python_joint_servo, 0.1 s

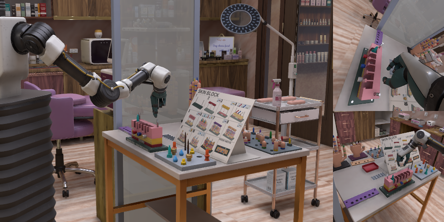R joints 33 31 74 52 -80 -40, 558 -401 160, 0 1 -100, 84 55 1, 12, tips 15 28 124, 15 67 125, 6 43 74, -10 41 66, -21 39 60. Torso joints 438. Base. Camera -1363 -1356 588, 89 41 -19, 42 -91 0
arm.servo_j([0.569, 0.547, 1.296, 0.904, -1.398, -0.697])
arm.gripper.move(0.012)
arm.move_thumb(0.015, 0.028, 0.124)
arm.move_index(0.015, 0.067, 0.125)
arm.move_middle(0.006, 0.043, 0.074)
arm.move_ring(-0.010, 0.041, 0.066)
arm.move_little(-0.021, 0.039, 0.060)
torso.move(0.438)
base.move(0.000, 0.000, 0.000)

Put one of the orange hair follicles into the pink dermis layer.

arm.servo_j([0.493, 0.629, 1.316, 0.907, -1.291, -0.565])
arm.move_thumb(0.015, 0.028, 0.125)
arm.move_index(0.015, 0.066, 0.125)
arm.move_middle(0.006, 0.043, 0.073)
